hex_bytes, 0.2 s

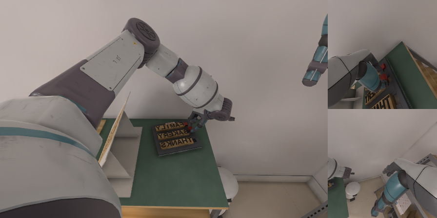R 325 120 302, 0 100 0, 75 0 66, 119, tips 21 -14 152, 30 130 154, 6 130 155. L 160 613 635, -40 91 -7, 23 2 -97, 9, tips 22 -37 153, 23 -78 155, 9 -55 79. Base. Camera 1493, 0 60 80, 100 0 0

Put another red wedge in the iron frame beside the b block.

8008008008008008000008008008008008008008008008008207FD85882680A7CEFFF8027C57F18018277FB800800800800800800
